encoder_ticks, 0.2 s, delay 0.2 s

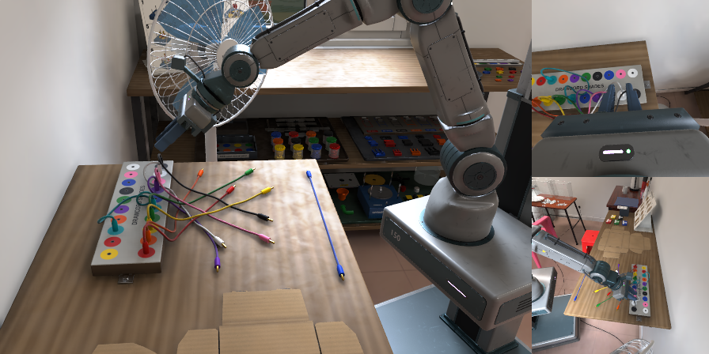R joints 30 21 8 98 1 16 -5, 661 -258 100, 67 -24 -70, -34 -94 0, 19. Torso joints 303. Camera 869 646 545, -38 -78 -50, -90 43 2
2393,2289,2136,3164,2058,2225,1990,19,303

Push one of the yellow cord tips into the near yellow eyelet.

2388,2321,2131,3166,2054,2191,1990,19,303
